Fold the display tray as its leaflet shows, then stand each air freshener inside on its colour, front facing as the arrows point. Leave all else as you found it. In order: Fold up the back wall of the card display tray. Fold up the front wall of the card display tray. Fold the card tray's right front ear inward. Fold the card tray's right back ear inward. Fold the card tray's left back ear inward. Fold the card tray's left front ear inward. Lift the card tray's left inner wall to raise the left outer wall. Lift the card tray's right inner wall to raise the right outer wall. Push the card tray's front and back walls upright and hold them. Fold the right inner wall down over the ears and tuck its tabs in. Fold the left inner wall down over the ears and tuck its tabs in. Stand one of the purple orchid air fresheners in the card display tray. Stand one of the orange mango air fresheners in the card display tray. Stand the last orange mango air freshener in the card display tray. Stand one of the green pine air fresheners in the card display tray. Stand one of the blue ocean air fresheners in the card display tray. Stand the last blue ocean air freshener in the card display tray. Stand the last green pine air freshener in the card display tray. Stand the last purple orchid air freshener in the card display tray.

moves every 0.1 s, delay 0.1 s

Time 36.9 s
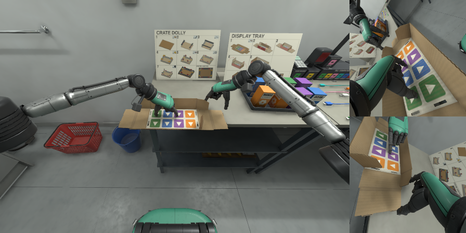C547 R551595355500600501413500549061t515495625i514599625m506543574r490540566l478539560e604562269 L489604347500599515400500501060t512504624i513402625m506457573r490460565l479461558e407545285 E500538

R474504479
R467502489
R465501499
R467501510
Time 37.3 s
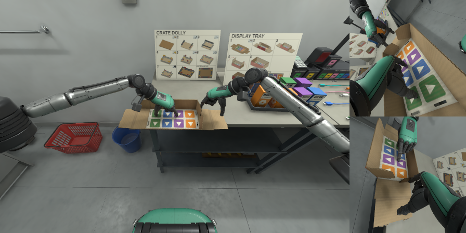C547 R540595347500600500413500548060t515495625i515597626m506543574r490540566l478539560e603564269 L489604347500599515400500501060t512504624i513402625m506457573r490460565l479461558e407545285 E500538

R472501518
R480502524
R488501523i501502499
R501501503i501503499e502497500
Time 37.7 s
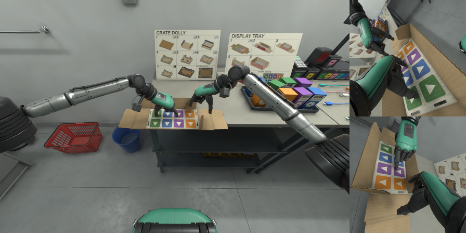C547 R530595354500600499412501548060t515495625i515597626m506543574r490540566l478539560e594564277 L489604347500599515400500501060t512504624i513402625m506457573r490460565l479461558e408545285 E500538

R514501481i500503499
R528501476
R536501483i499501500
R535498496i499499501
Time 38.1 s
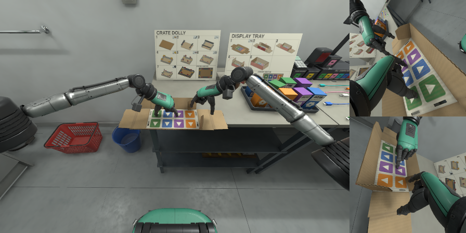C547 R536595348500600500412500548062t515495625i516600625m506543574r490540566l478539560e603564269 L489604347500599515400500501060t512504624i513402625m506457573r490460565l479461558e407545285 E500538

R528493504 L498511499
R516478507i500498500 L498496500
R503467506500499500500 L497477502
R482471502501494500500 L498460503
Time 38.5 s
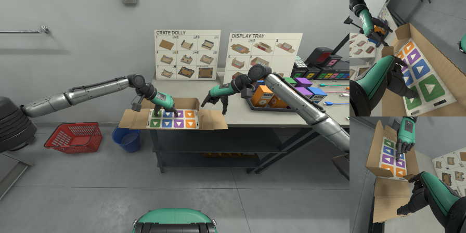C547 R546589348500600500412500548061t515495625i515598626m506543574r490540566l478539560e606560268 L488603346499599514400499501060t514504625i514402625m506457573r490460565l479461558e407543284 E500538

R465484497501488499500 L496454504500499500500t500501500i500499500m500500501r500500501l500500501
R455495496501484499500 L487461508499496500500i500499500
R454500497501484499500 L475469515498492500500e492485497
R453503497501484499500e474500520 L461483522496488499500e489489494
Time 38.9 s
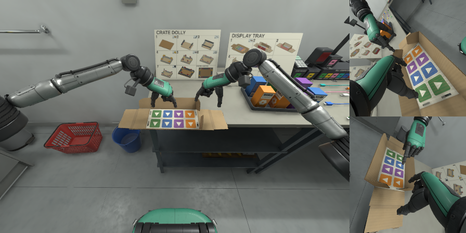C547 R532583348501600502405500532061t515495625i515598625m506543574r490540566l478539560e597560276 L485586350498599513400499497061t514505625i515401625m506457574r490460566l479461559e405537284 E500538

R453502497502484499500 L452493526495485498500
R454502497502484499500 L447499528495483498500
R456506497502485499500 L446500528495482498500
R467517498501489500500 L447500528495482499500
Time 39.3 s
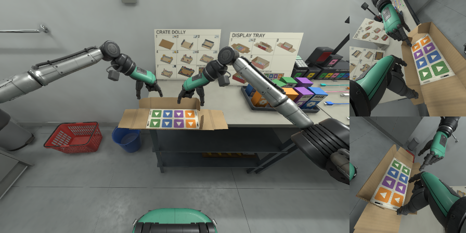C547 R513584347502600504401502510061t515495625i515598625m506543574r490540566l478539560e584559284 L465582360499600506403500476061t514505625i515401625m506457574r490460566l479461559e401536281 E500538

R479530498501494500500 L449503527496483499500e499498499
R491538499 L462512521497487499500e501501500
R498539499 L476523513498492500500
R501532499 L490530506
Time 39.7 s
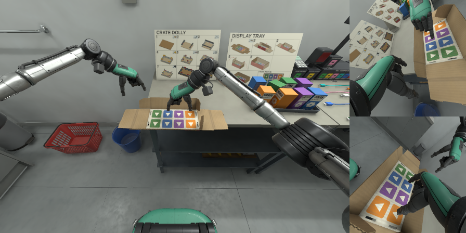C547 R505596346502600505400502502061t515495625i515598625m506543574r490540566l478539560e580565283 L447586369500600500410501456061t514505625i515401625m506457574r490460566l479461559e402538281 E500538

R501521500 L497526502
R500513500 L500519500501500500500
R500511499500499500500 L500511499
R501511499 L500505500
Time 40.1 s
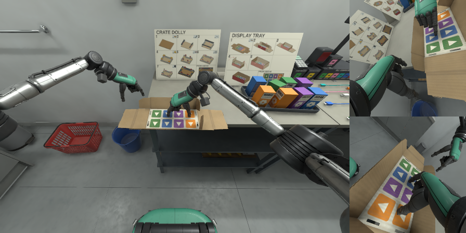C547 R505603347501600506400501502061t515495625i515598625m506543574r490540566l478539560e580567282 L445595370500600500411500454061t514505625i515401625m506457574r490460566l479461559e402541281 E500538

R501511500499500498500
R501511500 L500502502
hold
Ri501501501
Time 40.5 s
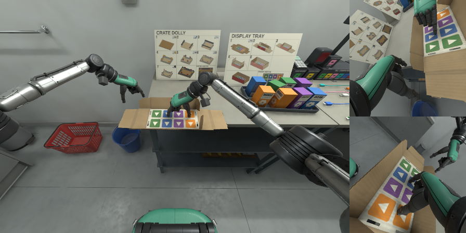C547 R505604347500600506400500501061t515495625i514598625m506543574r490540566l478539560e580567282 L445596370500600501411500454061t514505625i515401625m506457574r490460566l479461559e402542282 E500538

hold
L500501502
L500501503
Rt500506501i501496501m500500499r500500499l501500499
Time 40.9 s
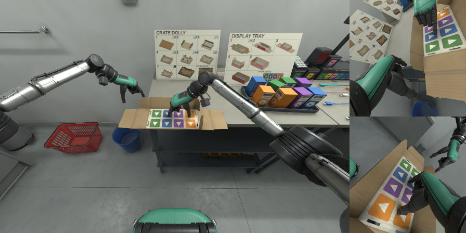C547 R505604347500600506400500502061t515495625i514598626m506543574r490540566l478539560e580567283 L445596370500600501411500454061t514505625i515401625m506457574r490460566l479461559e402542282 E500538

Rt500514502i501488502m500500497r500500497l501500497
Rt500521502i501481502
Rt501521502m500500497r500500497l501500497
Rt501517502i501484502m500500497r500500497l501500497 L499501490
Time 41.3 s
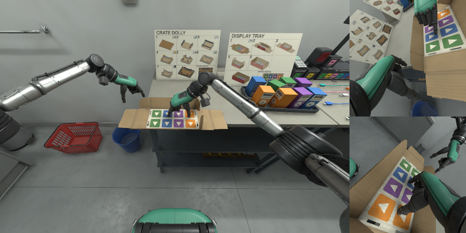C547 R505603347500600506400500501056t514499625i514595626m506544571r490540564l479539557e580567283 L445596371500600501411500454061t514505625i515401625m506457574r490460566l479461559e403542282 E500538

Rt501512501i501488502m500500497r500500497 L500502468499499500500
Rt501508500i501491501m500500497r500500497l500500498 L502502456e463495468
Rt501506500i501492501m500500497r500500497l500500498 L505501459e471494472
Rt501505500i501493501m500500497l500500498 L512503467t501500500e483497482
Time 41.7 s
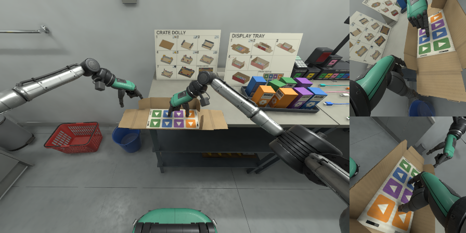C547 R505603347501600506400501501051t514503626i514594627m506544568r490540560l479539554e580567283 L445595358500600501412501453061t514505625i513401625m506457574r490460566l479461559e391540271 E500538

Rt501502500i501495500m500500497r500501498l500501498 L521502475e490497488
Rt501500500i501497500 L529502483499501500500i502501500
Rt501498500i501499500m500501499r499502499l500501500 L534500493
Rt501496500i501500500m500501501r499502501l500501501 L534501503i502500500
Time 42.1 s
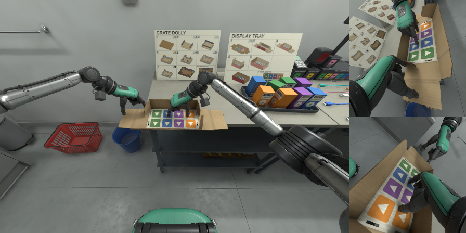C547 R505603347501600506400501501051t514503625i514594626m506544564r491540558l479540552e580567283 L454596348500600500412500453060t515505625i515403626m506457574r490460566l479461559e389540270 E500538

Ri501501500m500500503r500501502l500500502 L532501513
Rt501495499m500499504r500500503l500499503 L525501521i501497500
Rt501494499i501502500m500499504r500499503 L518500527
Rm500500504r500499503l501499503 L506500515
